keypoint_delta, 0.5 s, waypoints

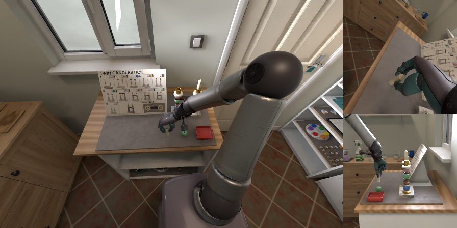R -24 656 400, 0 100 0, -100 0 6, 13, tips 15 34 124, 24 62 125, 6 61 125, -10 42 56, -22 41 52. Base. Head -4 52. Camera 752, 0 78 62, 100 0 0

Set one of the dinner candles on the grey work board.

R498532493488501501513501499t501509497i499495499m500497499r500500500l501500500 B500500500
